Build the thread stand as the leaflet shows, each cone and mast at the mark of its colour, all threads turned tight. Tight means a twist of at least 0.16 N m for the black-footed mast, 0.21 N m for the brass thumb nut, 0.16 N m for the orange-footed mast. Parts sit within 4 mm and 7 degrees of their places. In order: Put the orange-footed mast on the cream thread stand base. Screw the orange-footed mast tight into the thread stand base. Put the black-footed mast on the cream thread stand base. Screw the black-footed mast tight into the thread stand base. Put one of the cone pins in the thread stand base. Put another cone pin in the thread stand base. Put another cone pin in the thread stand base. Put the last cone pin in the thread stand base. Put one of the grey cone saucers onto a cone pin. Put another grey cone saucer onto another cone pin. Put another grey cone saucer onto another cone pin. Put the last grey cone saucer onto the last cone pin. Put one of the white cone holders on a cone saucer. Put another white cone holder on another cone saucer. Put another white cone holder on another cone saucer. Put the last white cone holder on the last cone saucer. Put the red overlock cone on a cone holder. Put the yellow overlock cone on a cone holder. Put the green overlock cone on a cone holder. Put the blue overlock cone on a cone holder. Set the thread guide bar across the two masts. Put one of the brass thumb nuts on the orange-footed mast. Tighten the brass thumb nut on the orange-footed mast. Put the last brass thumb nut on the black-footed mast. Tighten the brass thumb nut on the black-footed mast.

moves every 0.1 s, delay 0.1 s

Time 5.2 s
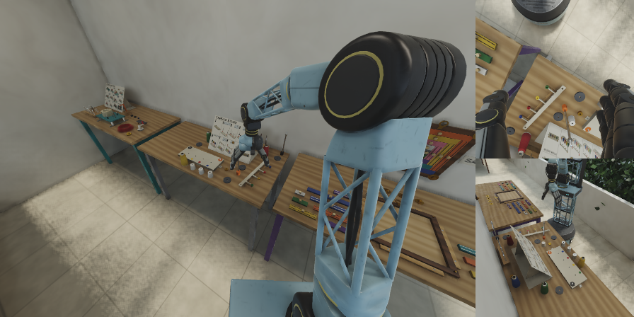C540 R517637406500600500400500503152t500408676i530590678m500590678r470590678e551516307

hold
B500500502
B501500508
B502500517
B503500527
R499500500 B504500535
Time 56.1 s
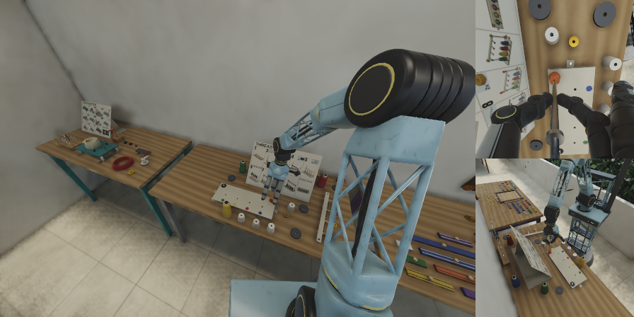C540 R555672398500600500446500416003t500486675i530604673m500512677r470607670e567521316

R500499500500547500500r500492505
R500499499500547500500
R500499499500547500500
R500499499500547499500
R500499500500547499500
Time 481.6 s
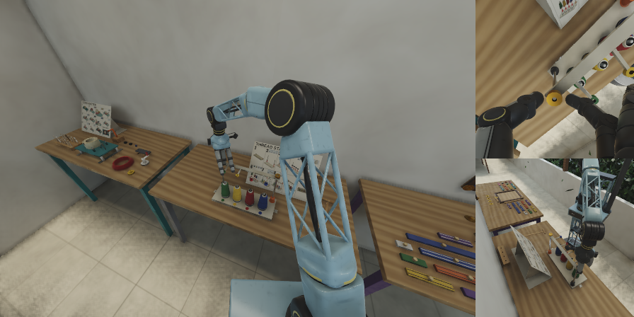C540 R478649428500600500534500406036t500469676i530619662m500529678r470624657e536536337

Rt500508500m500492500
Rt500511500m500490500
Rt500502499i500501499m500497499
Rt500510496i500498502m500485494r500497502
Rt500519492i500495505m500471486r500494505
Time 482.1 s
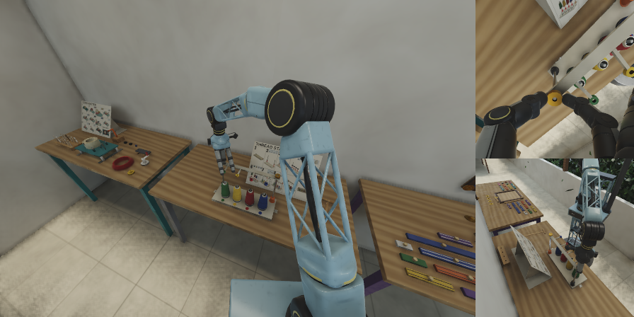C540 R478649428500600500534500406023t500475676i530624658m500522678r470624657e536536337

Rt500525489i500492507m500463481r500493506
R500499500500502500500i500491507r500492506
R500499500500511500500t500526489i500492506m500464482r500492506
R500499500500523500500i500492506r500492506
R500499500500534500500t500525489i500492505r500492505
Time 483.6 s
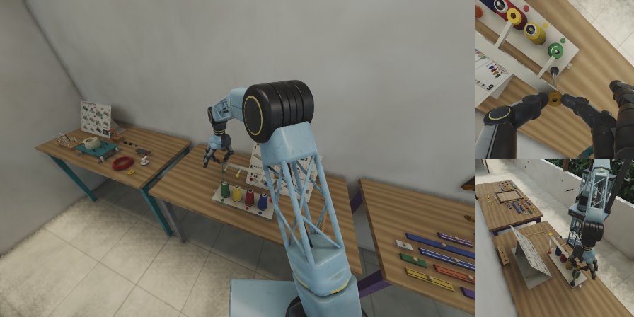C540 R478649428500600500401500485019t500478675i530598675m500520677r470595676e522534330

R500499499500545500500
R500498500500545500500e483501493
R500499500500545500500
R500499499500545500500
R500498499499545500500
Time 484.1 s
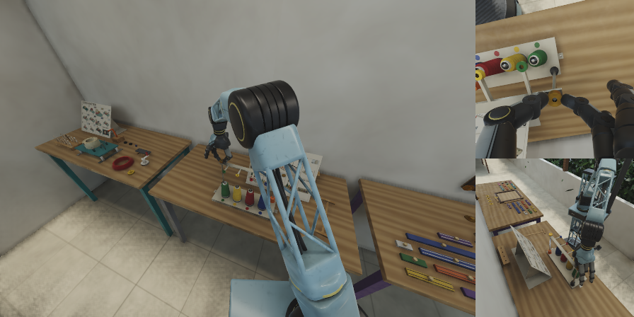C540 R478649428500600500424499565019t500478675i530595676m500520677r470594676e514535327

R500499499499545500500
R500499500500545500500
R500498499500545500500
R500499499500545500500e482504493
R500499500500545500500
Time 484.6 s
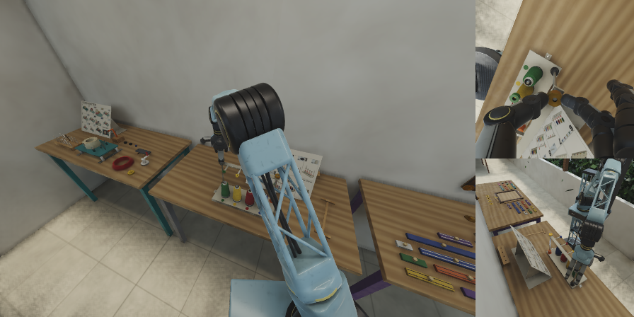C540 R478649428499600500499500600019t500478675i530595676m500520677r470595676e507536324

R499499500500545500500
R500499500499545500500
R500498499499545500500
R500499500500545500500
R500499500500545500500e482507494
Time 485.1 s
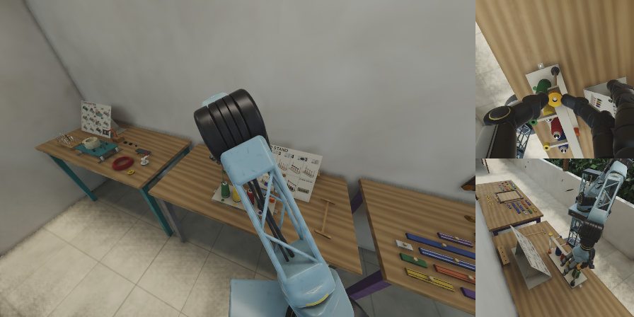C540 R478649428500600500575500566019t500478675i530595676m500520677r470595676e499538321

R500499500500545500500
R500499500500545500500
R500499499499545500500
R500499500499545500500
R500499500500545500500
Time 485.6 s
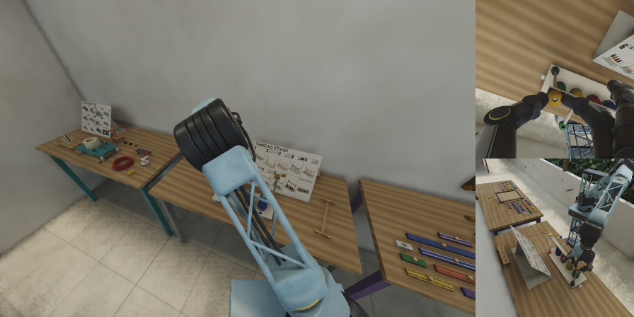C540 R478649428500600500598500479019t500478675i530595676m500520677r470595676e488543318

R500499499500545500500e481511495
R500499500500545500500
R500499500499544499500
R500499499499544500500
R500499500500544500500
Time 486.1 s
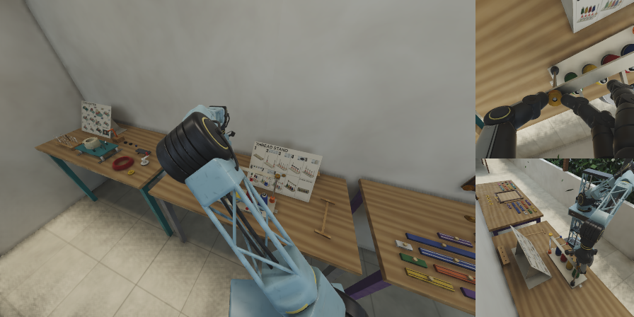C540 R478649428500600500556500417019t500478675i530595676m500520677r470595676e480548316

R500498499500538500500
R500499499500529500500t500519492m500471487e488510497
R500499500500516500500t500507498m500490497
Rt500499500m500500501
Rm500501500
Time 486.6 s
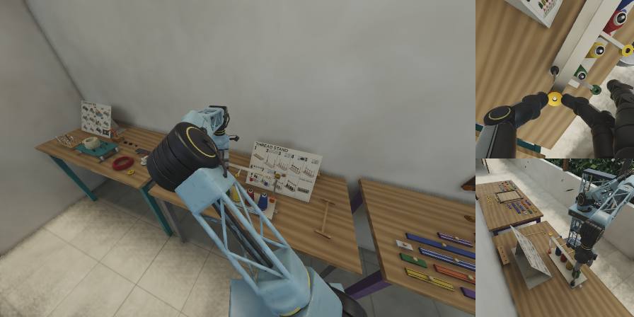C540 R478649428500600500507500400021t500477675i530595676m500521677r470595676e474553315

Rt500500499
Rt500500499m500500499
Rt500498499m500502499
Rt500496500m500504499
Rt500496500
Ri500508496m500502501r500509496
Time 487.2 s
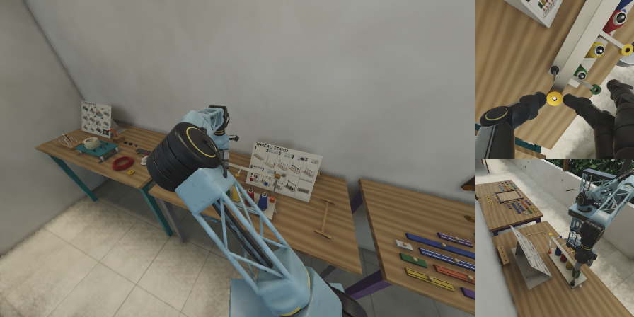C540 R478649428500600500507500400029t500473675i530595676m500525677r470595676e474553315

Rt500498501i500517491m500502501r500517491
R501499500t500498501i500523486r500517490
R501498500500499500500i500519487r500516489
R501498500500488500500i500510492m500501501r500514490
R500499500500476500500i500507494r500510492
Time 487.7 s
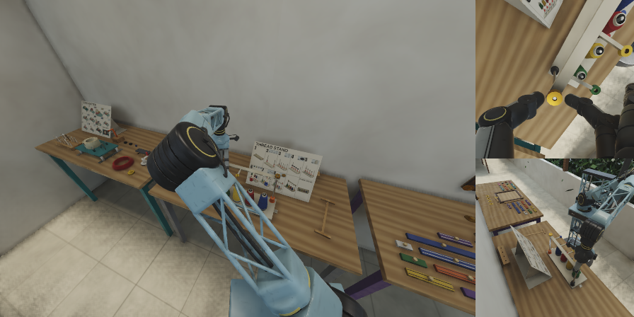C540 R478648428500600500514500401034t500470676i530620662m500527678r470618663e475552315

R500499500500465500500t500499500i500505496r500506495
R500499500500458500500r500503497
R501499500500455500500
R500499500501455500500i500501499e514489502
R500500500501455501500
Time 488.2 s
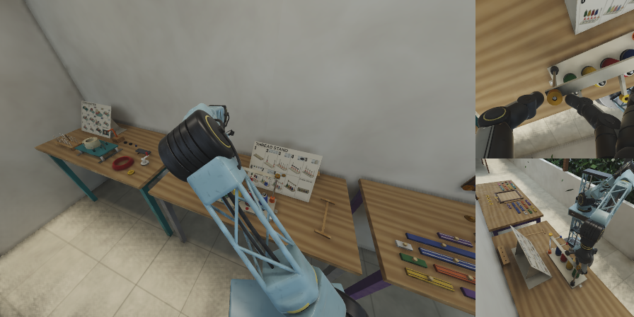C540 R478648428500600500579500439036t500469676i530623659m500528678r470624657e483546317

R500500499500454501500i500502498
R501499500500454500500
R500499500500455500500
R500500499500455500500i500503497e514492503
R501500500501455500500
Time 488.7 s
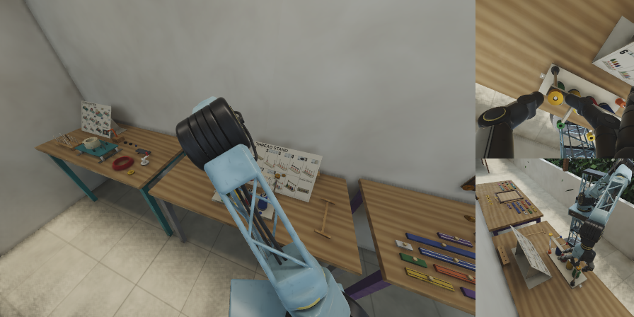C540 R478648428500600500598500520036t500469676i530623659m500528678r470624657e492541319

R500499500501455500500
R500499500500455500500
R501499500500454500500
R501500499500454501500
R500500499500455501500e513496505
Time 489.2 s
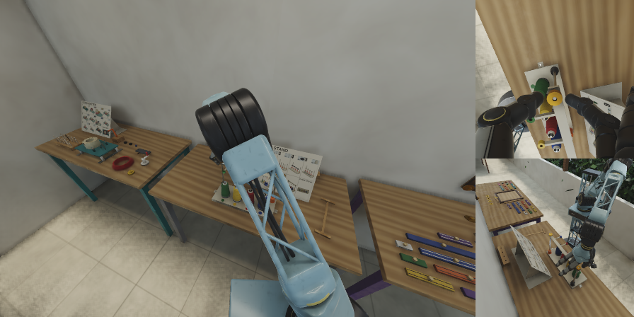C540 R478648428500600500555500584036t500469676i530623659m500528678r470624657e499538321

R500499500500455500500
R500499500500457500500
R501499500500463500500
R501500500500473500500
R500500500500486500500
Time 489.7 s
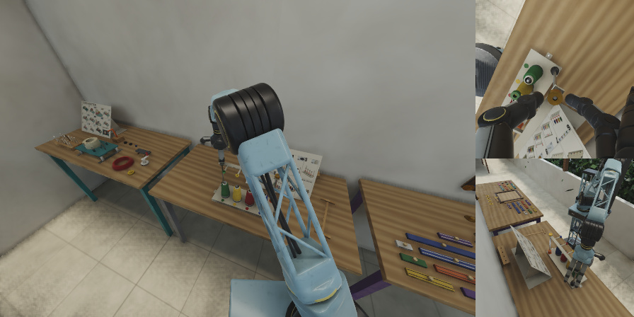C540 R478648428500600500481500598036t500469676i530623659m500528678r470624657e507536324

hold
hold
R500500500
hold
R500502500
R501504500
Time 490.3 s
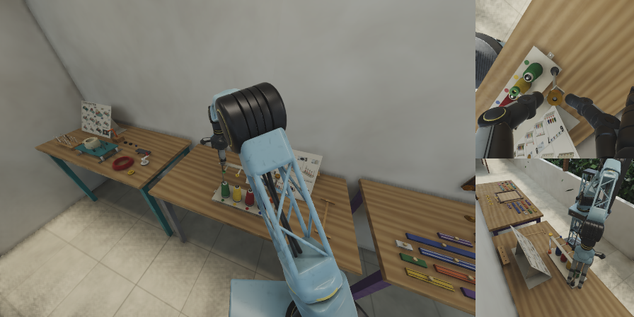C540 R478648428500600500474500597036t500469676i530623659m500528678r470624657e508536324

R501504500
hold
Ri500502498m500499500
R500500500t500504500m500495500
Rt500507500m500492500
Rt500510500m500494500
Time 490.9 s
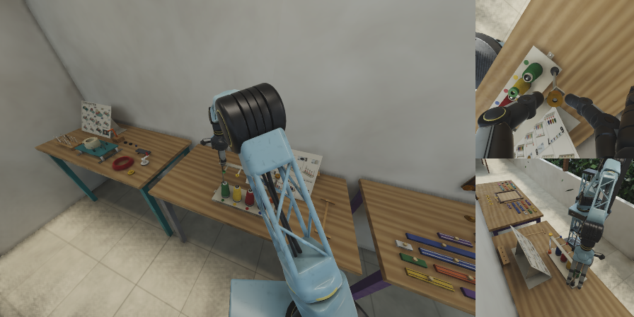C540 R478650428500600500474500597034t500470676i530622660m500527678r470624657e508536325

Rt500505500m500494500
Rt500501500m500497499
Rt500510496i500501499m500481492r500496503
Rt500520491i500497502m500467484r500493506
Rt500526488i500494505m500460478r500492506
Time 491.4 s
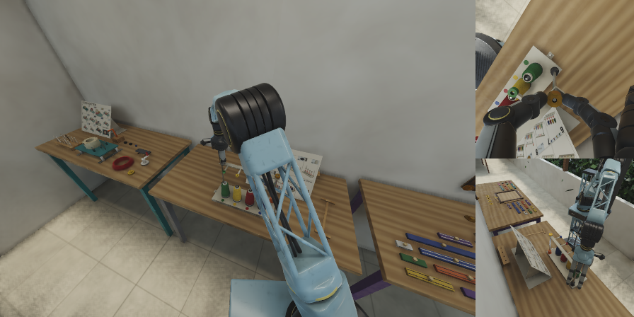C540 R478650428500600500474500597021t500476676i530621661m500521678r470622659e508536325

R500500499500509500500i500493506r500492506
R500500500500520500500t500525489i500495504m500460479r500492506
R501499500500527500500i500495503r500492505
R500499500499528500500i500496503r500492505
R500499500499520500500r500492505
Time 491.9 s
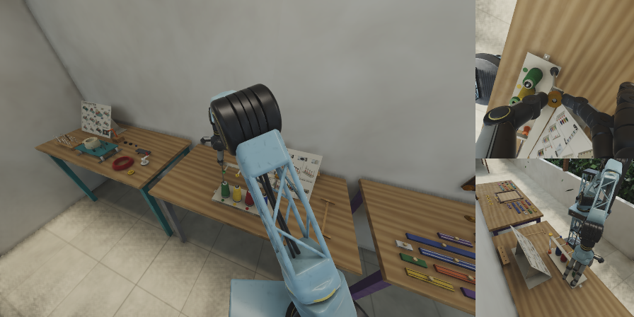C540 R478650428500600500504500600019t500477675i530609670m500520677r470610668e506536324

R500499500500509500500r500492504
Ri500501499r500492504
Rr500493504
hold
R500499499500510500500r500495503
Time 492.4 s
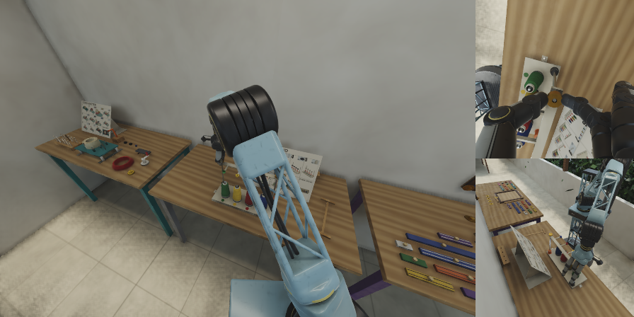C540 R478650428500600500516500599019t500477675i530605672m500520677r470599674e504537323

R500499499500522500500
R500499500499528500500e487505497
R500499500499529500500
R500499500500521500500
R500500499500510500500
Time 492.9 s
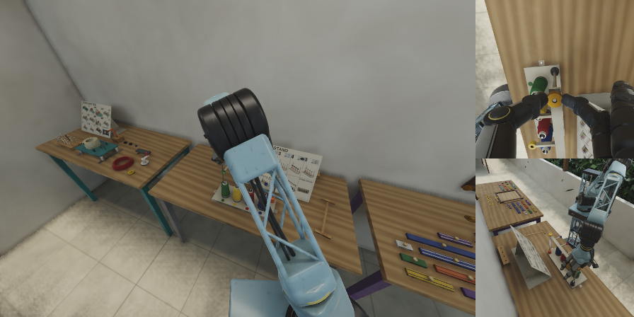C540 R478650428500600500553500585020t500477675i530603673m500520678r470595676e500538322

hold
hold
R500500500500514500500
R500500500500526500500
R500500500499531500500
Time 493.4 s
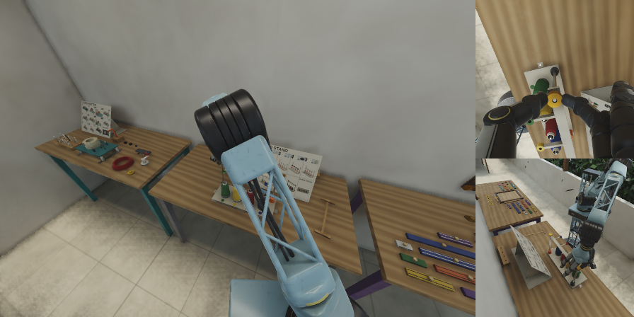C540 R478650428500600501566500575020t500477675i530603673m500520678r470595676e499539321

R502500499499529500500
R503500497499518500500
hold
hold
Rt500519492i500503498m500470486
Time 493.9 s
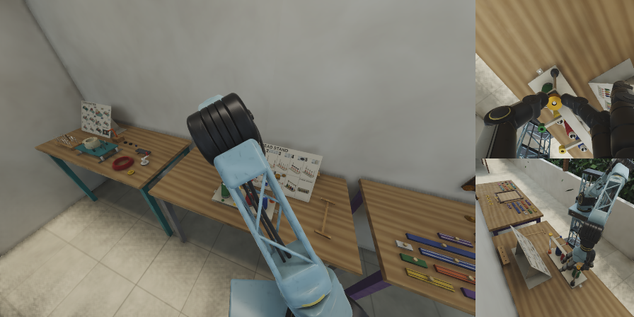C540 R478650429500600501586500551019t500478675i530603673m500520678r470595676e495540321

Rt500506498i500501499m500489497
Rt500499500i500501500m500500501
Rm500501500
hold
R501500498500501500500t500500499i500501499
Rt500497500i500502499m500502499r500504498
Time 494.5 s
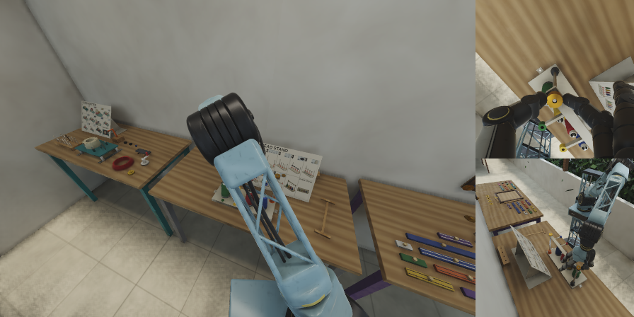C540 R478650428500600500586500550024t500476675i530603673m500523678r470595676e495540321

Rt500493500i500509495m500506499r500512494
Rt500492500i500514490m500507499r500519489
Rt500496500i500513490m500504500r500519488
R500498500t500499501i500508494r500516489
R500490500r500512491
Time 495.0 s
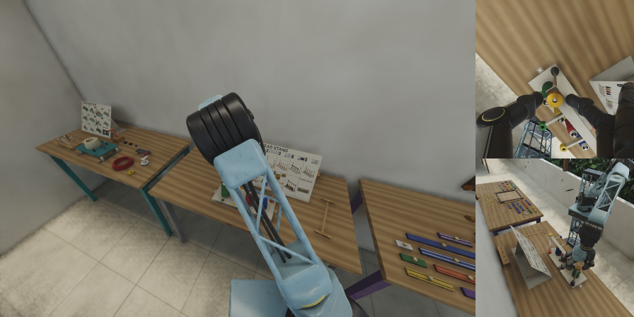C540 R478650428500600500587500550037t500469675i530614666m500529677r470614665e495540320

R501482498t500497501i500505496m500503501r500507494
R506475489t500493500i500505495m500507500
R510473478t500490500i500505495m500510500r500502498
R515471465t500489500i500505496m500511500e514472466
R518472457t500488500i500503497m500511500
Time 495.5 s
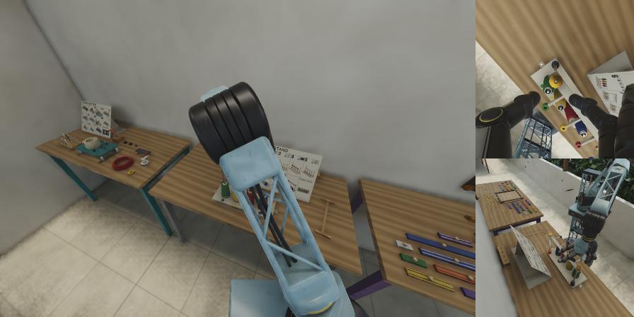C540 R481639421500600501587500550051t500462676i530618663m500536678r470624657e499534314

R518475458t500488500i500503497m500512500
R516480466t500487500i500505496m500512500
R511487477t500489500i500503497m500511500
R506492486t500492500
R503496494i500505496
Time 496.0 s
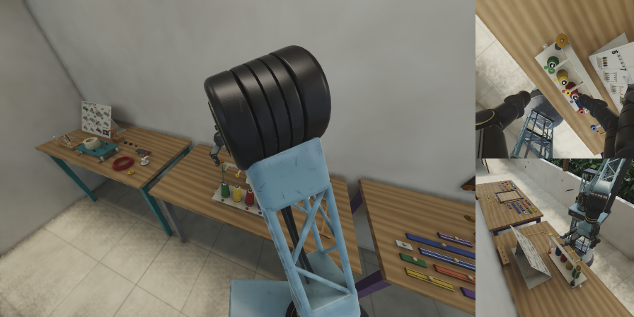C540 R489628404499600501587500550085t500446676i530618662m500553678r470624657e509520296

Ri500507494
hold
hold
R500500500i500503497
Ri500503497
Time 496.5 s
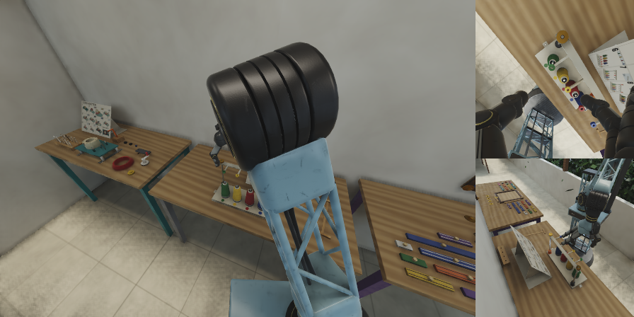C540 R489627403500600500587500550089t500443676i530622659m500555678r470624657e510519295

hold
Ri500504496
hold
hold
hold
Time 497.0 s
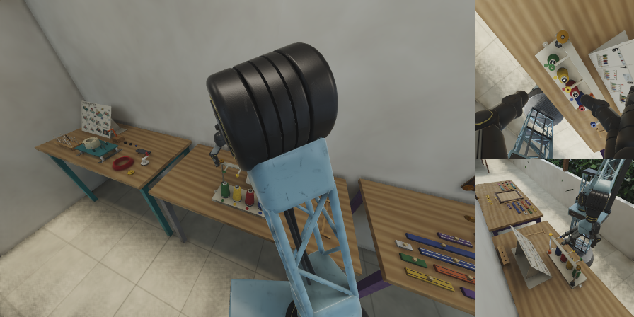C540 R489627403500600500587500550089t500443676i530622659m500555678r470624657e510519295

done
